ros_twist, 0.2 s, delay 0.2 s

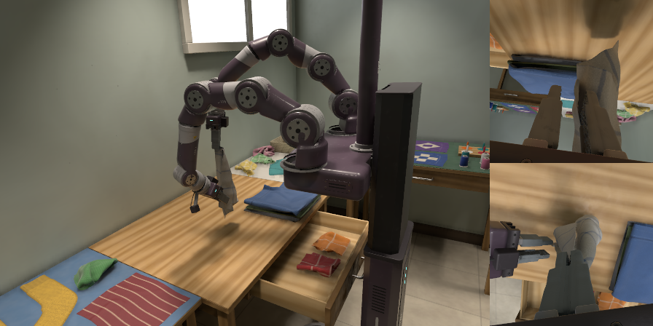R 490 39 1152, 8 5 -100, 34 -94 -2, 2. L 434 100 962, -8 -73 -68, 99 -12 1, 23. Base. Camera -282 989 1485, 53 -78 -32, -84 -54 -7

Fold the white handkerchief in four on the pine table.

right_twist: {linear: {x: -0.007, y: -0.010, z: -0.035}, angular: {x: 0.04, y: 0.02, z: -0.08}}
right_gripper: {position: 0.005}
left_twist: {linear: {x: 0.022, y: 0.028, z: 0.081}, angular: {x: 0.07, y: 0.00, z: 0.17}}
left_gripper: {position: 0.027}
cmd_vel: {linear: {x: 0.000, y: 0.000}, angular: {z: 0.00}}
